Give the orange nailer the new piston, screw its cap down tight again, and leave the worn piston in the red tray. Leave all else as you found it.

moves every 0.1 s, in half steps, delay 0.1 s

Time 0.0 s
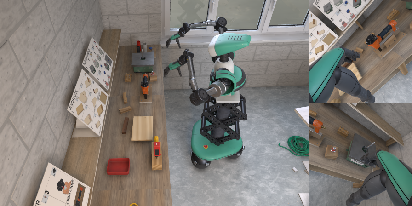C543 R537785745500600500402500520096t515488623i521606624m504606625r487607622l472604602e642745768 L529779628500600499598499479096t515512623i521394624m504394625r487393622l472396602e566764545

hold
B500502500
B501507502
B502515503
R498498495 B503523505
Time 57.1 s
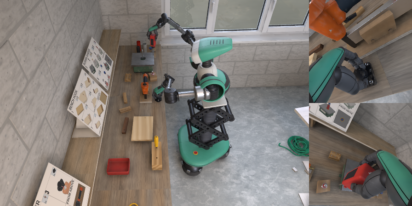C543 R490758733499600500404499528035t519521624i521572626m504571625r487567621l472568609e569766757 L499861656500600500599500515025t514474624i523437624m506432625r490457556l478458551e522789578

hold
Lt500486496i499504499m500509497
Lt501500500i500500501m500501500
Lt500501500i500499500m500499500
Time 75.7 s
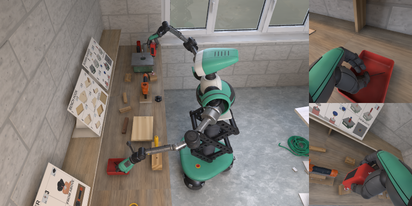C543 R491758696499600500404499528035t518521624i521572626m504571625r487568621l472568609e571765720 L432855476460583539570500572026t515475624i524434625m506433626r490458557l478459553e551798485

Lr500501507
Lr500501505l500500503
Lr500501503l500500502
Lr500500502
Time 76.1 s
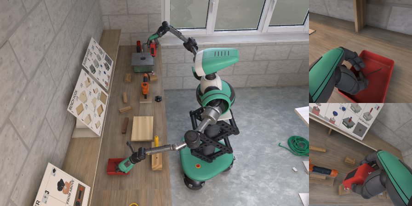C543 R491758696499600500404499528035t518521624i521572626m504571625r487568621l472568609e571765720 L432855476460583539570500572029t515475624i524432625m506430626r490459564l478461558e551798485

Lm500501499r500500501
hold
Ll501500501
L501492498m501500500
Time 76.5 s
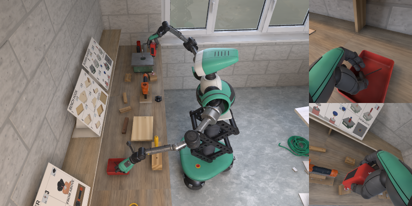C543 R491758696499600500404499528035t518521624i521572626m504571625r487568621l472568609e571765720 L432855476460583539570500572028t515475624i524432625m506431625r490460566l478461559e551798485

L504480497
L507456492e510476485
L510430490
L514404487
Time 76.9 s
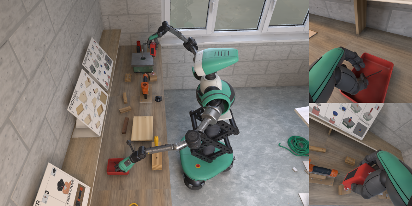C543 R491758696499600500404499528035t518521624i521572626m504571625r487568621l472568609e571765720 L433849475460583539570500572028t515475624i524432625m507431625r490460566l479461560e552796484

L517392486
L515384485
L513384489
L509382496
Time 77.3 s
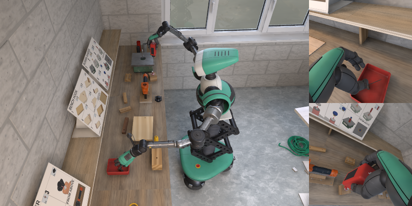C543 R491758696499600500404499528035t518521624i521572626m504571625r487568621l472568609e571765720 L436825472460583538570500572028t515475624i524432625m507431625r490460566l479461560e558787478

L506384501e502460496
L511392522
Rt502541484r501495499 L520408552497502496500
L530434582494506494500
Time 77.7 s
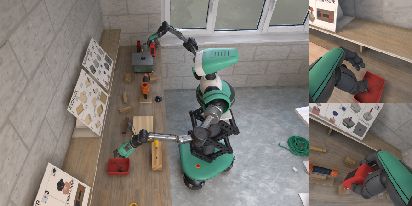C543 R491758696499600500404499528035t518521624i521572626m504571625r487568621l472568609e571765720 L438804476461584538570500572028t515475624i524432625m507431625r490460566l479461560e559780477

L535456599489508492500
L537476607487510491500
L539486612488510489500
L539494612490510490500e496488503
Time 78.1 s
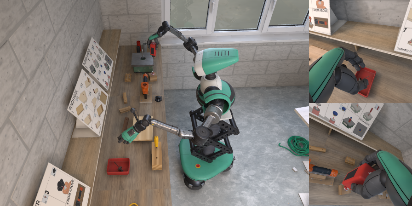C543 R491758696499600500404499528035t518521624i521572626m504571625r488568621l472568609e571765720 L445798494467588534573502568028t515475624i524432625m507431625r490460566l479461560e560779476

L541494613490510490500
L541494613489508492500
L541496613490508490500
L539498612490508490500
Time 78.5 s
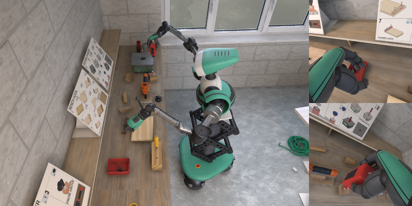C543 R491758696499600500404499528035t518521624i521572626m504571625r488568621l472568609e571765720 L453797516474592528577503564028t515475624i524432625m507431625r490460566l479461560e558777477

L539496612490510490500
L541494613489510492500e457482533
L541494613489508492500e454478539
L542496612488508489500
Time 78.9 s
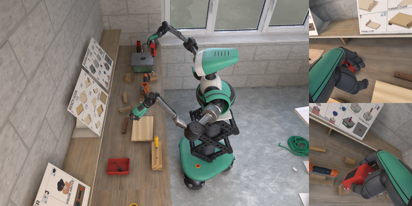C543 R491758696499600500404499528035t518521624i521572626m504571625r488568621l472568609e571765720 L462796540481596521581503559028t515475624i524432625m507431625r490460566l479461560e549773485

L542496612488508489500
L541494613490510490500
L539494612489508492500e447478569
L540496611489508492500e450474575
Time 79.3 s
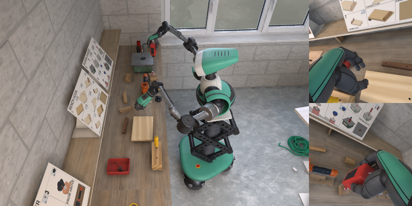C543 R491758696499600500404499528035t518521624i521572626m504571625r488568621l472568609e571765720 L471795563489598514584502554028t515475624i524432625m507431625r490460566l479461560e538770497

L542496612490508490500e453472582
L544494612490510490500e464454583
L544494612490510490500e475432589
L539492608490508493500e488420594
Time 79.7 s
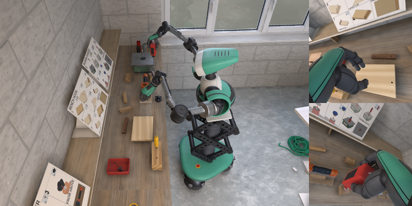C543 R491758696499600500404499528035t518521624i521572626m504571625r488568621l472568609e571765720 L478795582495600507587501549028t515475624i524432625m507431625r490460566l479461560e531765509

L537494600490506493500e492438589
L531496581492506493500e498452579
L524498556494506494500e501470557
L512498532e503480531
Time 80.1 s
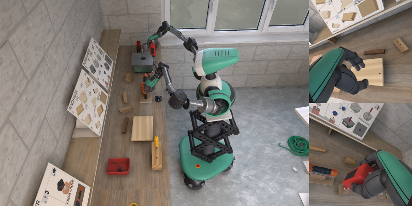C543 R491758696499600500404499528035t518521624i521572626m504571625r488568621l472568609e571765720 L485794600500600500589500546028t515475624i524432625m507431625r490460566l479461560e529752527

L505498512e500494512
L502498501
Rr501494498
hold
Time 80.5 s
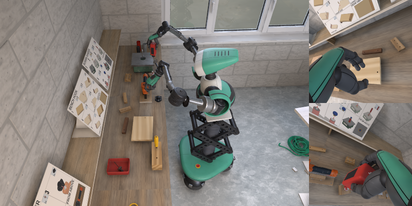C543 R491758696499600500404499528035t518521624i521572626m504571625r488568621l472568609e571765720 L486794602501600500589500545028t515475624i524432625m507431625r490460566l479461560e530749531

hold
B500497500
B500492500
B500485501
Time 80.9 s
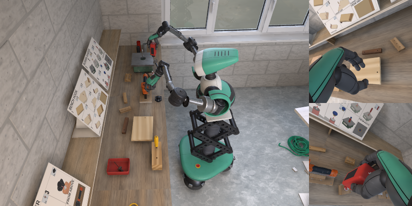C543 R491757696499600500404499528035t518521624i521572626m504571625r488567621l472568609e571765721 L486794603501600500589499545028t515475624i524432625m507431625r490460566l479461560e530749532

B500479501
B500473500
B500467500
B500461501
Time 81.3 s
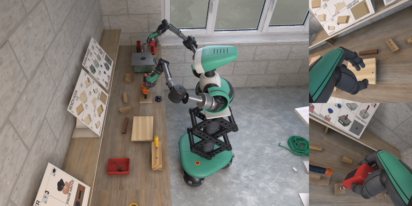C543 R491758705499600500404499528035t518521624i521572626m504571625r488567621l472568609e570765728 L486794612501600500589499545028t515475624i524432625m507431625r490460566l479461560e529749539

B500456501
B501452500
B501447501
B500443501
